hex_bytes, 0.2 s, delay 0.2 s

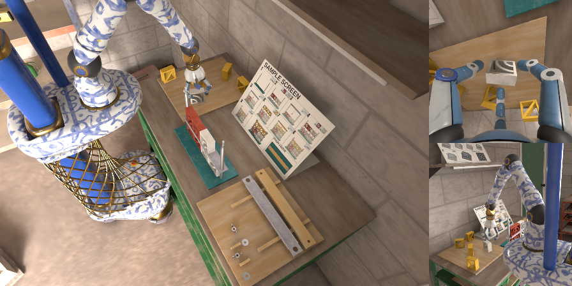R -74 886 933, 7 100 6, -96 5 29, 67, tips 0 -42 146, 36 21 147, -36 21 147. Base. Camera 992, 0 81 58, 100 0 0

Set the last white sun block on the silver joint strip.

7FD8067B8800800800888800800800800800800800800800800800800
